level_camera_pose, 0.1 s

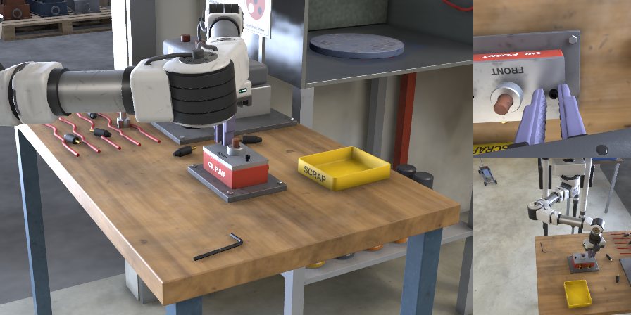R -20 453 1294, 1 100 1, -62 0 78, 15. Base. Camera 528, 0 36 93, 100 -1 0
R495613573501600501438500578015 B500500500

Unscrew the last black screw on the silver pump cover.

R495613573501600500487500599015
